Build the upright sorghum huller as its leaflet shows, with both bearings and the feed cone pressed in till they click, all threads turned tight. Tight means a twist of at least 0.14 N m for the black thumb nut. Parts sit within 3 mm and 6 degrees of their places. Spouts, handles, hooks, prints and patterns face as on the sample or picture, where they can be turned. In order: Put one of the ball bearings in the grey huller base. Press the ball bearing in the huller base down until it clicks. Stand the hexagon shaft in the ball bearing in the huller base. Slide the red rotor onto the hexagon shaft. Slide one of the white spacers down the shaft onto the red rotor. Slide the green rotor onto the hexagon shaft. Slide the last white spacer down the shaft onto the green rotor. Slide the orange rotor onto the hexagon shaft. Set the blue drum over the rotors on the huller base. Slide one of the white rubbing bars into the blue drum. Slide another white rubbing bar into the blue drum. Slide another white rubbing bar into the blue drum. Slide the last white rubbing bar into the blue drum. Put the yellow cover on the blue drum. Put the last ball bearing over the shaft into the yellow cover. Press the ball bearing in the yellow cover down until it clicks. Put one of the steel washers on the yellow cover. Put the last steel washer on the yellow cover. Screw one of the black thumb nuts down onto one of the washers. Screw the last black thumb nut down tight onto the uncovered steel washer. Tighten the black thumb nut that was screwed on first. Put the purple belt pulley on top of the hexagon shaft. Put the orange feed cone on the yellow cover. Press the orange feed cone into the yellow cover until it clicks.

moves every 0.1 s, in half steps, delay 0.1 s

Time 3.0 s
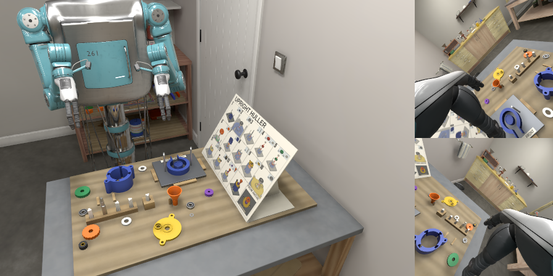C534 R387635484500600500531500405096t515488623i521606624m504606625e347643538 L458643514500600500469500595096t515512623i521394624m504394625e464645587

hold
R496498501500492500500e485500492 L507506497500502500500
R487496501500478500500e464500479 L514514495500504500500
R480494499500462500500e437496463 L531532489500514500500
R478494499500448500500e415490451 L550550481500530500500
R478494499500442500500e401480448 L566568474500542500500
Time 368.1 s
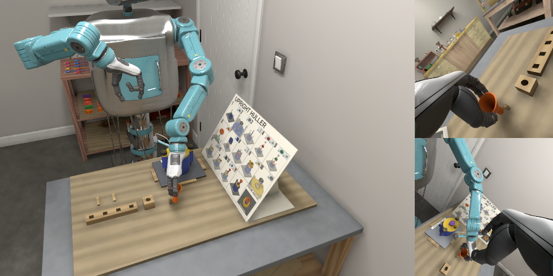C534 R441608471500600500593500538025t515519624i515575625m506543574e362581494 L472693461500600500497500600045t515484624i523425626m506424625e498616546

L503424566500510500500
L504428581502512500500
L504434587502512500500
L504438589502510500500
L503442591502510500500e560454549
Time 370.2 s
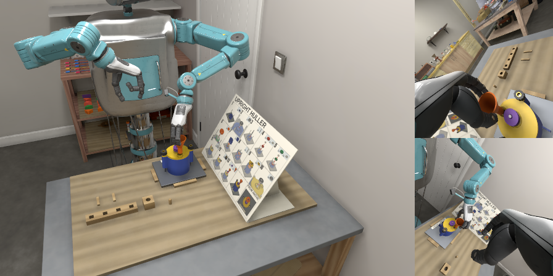C534 R441608471500600500593500538025t515519624i515575625m506543574e362581494 L474668502500600500514500599046t515485624i523424626m506423625e534596568

L496506499
L498506500
L498506500
L500506500
L500506500
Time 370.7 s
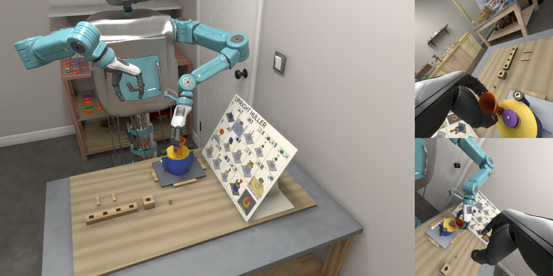C534 R441608471500600500593500538025t515519624i515575625m506543574e362581494 L474670502499600499514501599046t515485624i523424626m506423625e533598568

L500506500
L500508502
L500500500
Lt499491499i501504499m500505499
hold
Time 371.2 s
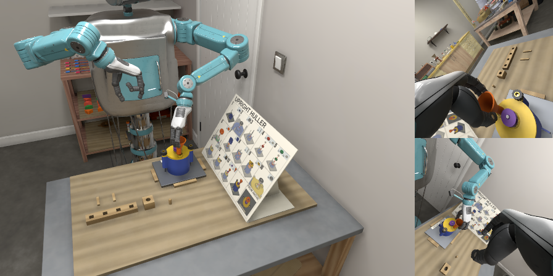C534 R441608471500600500593500538025t515519624i515575625m506543574e362581494 L474671502499600499514501599043t515483624i523426625m506424625e533598568

hold
hold
hold
L500496502
L500492502
L500492500t501492499i499503500m500506499
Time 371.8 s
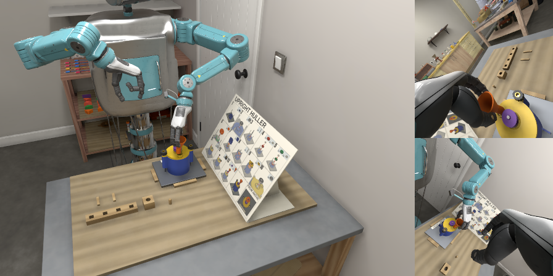C534 R441608471500600500593500538025t515519624i515575625m506543574e362581494 L474670502499600499514501599042t514482624i524427625m506424625e533598568

L500494500
hold
hold
hold
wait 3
L500504498499500498500
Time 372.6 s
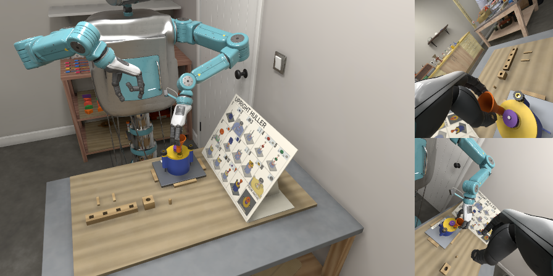C534 R441608471500600500593500538025t515519624i515575625m506543574e362581494 L474669502499600499514501599042t515482624i524427625m507424625e534597568

L500508498
L500508498497500495500
L500508498497500495500
L498508500497500495500
L498508500
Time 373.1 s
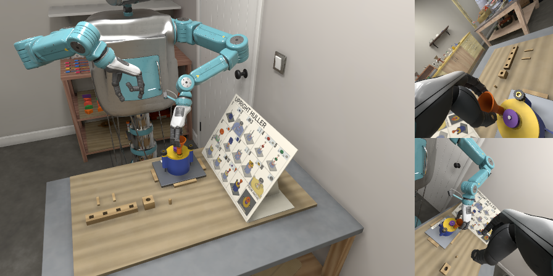C534 R441608471500600500593500538025t515519624i515575625m506543574e362581494 L474671502502600497514503599042t515482624i524427625m507424625e533599568

L498506500t502492499m499505499
L500504500
L500504500
L500508500
L500500500
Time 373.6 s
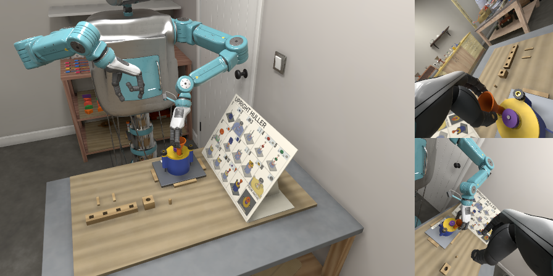C534 R441608471500600500593500538025t515519624i515575625m506543574e362581494 L474672502503600496514503599041t516482624i524427625m506425625e533600567

hold
Lt499493499i500503499m500505499
hold
hold
hold
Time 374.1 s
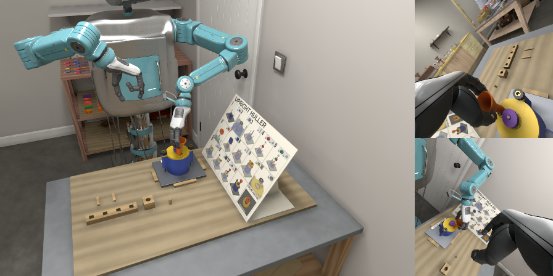C534 R441608471500600500593500538025t515519624i515575625m506543574e362581494 L474672502503600496514503599040t516481624i524428625m506425625e533600567

hold
L500496500
L500494500
L500492500
hold
hold
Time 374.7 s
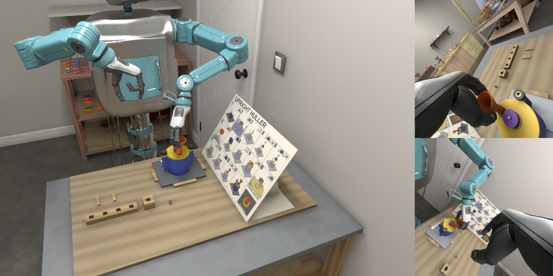C534 R441608471500600500593500538025t515519624i515575625m506543574e362581494 L474671502503600496514503599040t516481624i524428625m506425625e533599567

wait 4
L500500500500500498500
L500504498501500494500
L500506498502500492500
L500508500502500492500
L500508500501500494500
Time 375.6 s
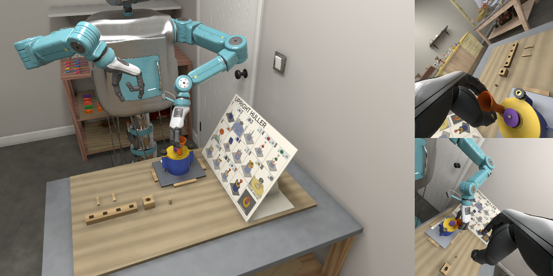C534 R441608471500600500593500538025t515519624i515575625m506543574e362581494 L474671502507600497514502599040t516481624i524428625m506425625e532599566

L500506500t499493499m501505499
L500504500
L500506500
L500508500
L500508500
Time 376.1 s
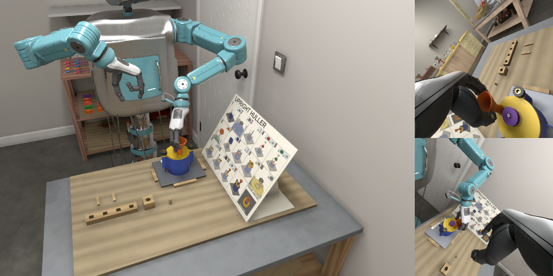C534 R441608471500600500593500538025t515519624i515575625m506543574e362581494 L474673502509600498514501599039t515481624i524428625m507426625e531600565

L500506500
L500506500
hold
L500504500
hold
L500502500
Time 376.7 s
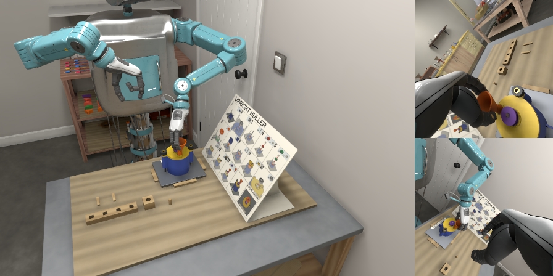C534 R441608471500600500593500538025t515519624i515575625m506543574e362581494 L474674502509600497514501599039t515481624i524429625m507426625e531601565

L500500500
hold
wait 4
Lt500496500i500501500m500502500
Lt500499500i500501500m500501500
Lt500501500i500499500m500499500
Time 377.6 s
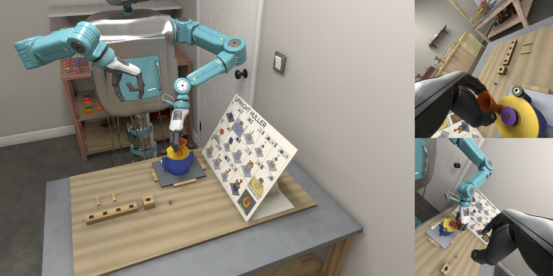C534 R441608471500600500593500538025t515519624i515575625m506543574e362581494 L474674502509600497514501599040t515481624i524428625m507426625e531601565

Lt500501500i500498500m500498500
Lt500502500i500497500m500497500
Lt500503500i500497500m500497500
Lt500508500i500490500m500492500
hold
Li500492500
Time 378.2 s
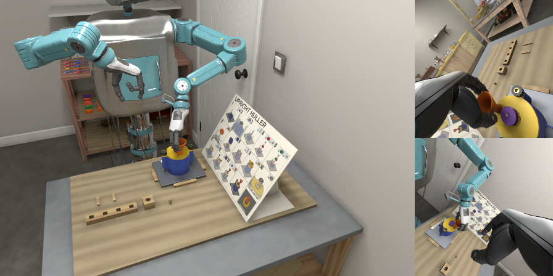C534 R441608471500600500593500538025t515519624i515575625m506543574e362581494 L474674502509600498514501599049t514486624i524423625m507421625e531601565

Lm500498500
hold
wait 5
L500494500501500502500
L502482500503500507500
L504472501504500511500
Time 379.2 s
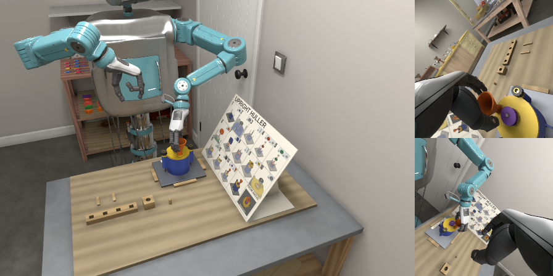C534 R441608471500600500593500538025t515519624i515575625m506543574e362581494 L474674502509600498514501599060t514491624i524415625m507416625e531600565

L504470501503500513500
L504476501504500511500
hold
hold
L500500500
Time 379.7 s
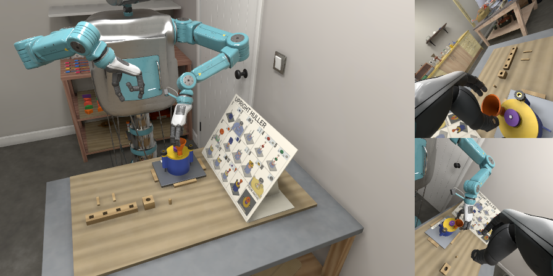C534 R441608471500600500593500538025t515519624i515575625m506543574e362581494 L474668502500600501514499599060t514491624i524415625m507416625e534597568

hold
Lt501496500i500504500m500503500
Lt501490500i500509500m500508500
Lt500487500i500513500m500512500
Lt500489500i500511500m500512500
Lt500498500i499501500m500501500
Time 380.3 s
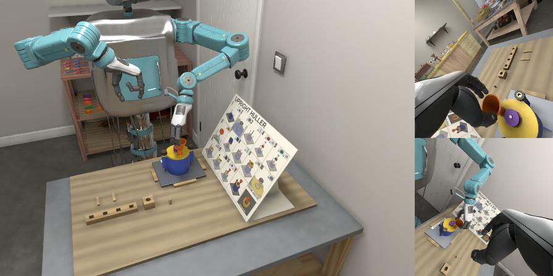C534 R441608471500600500593500538025t515519624i515575625m506543574e362581494 L474668502500600501514499599040t515481624i524426625m507425625e534597568

Li500500501m500501500
Lt500498500i500502500m500502500
Lt500498500i500502500
Lt500499500i500502500m500501500
Lt500499500m499500500
Lt500495500i500502500m500502500
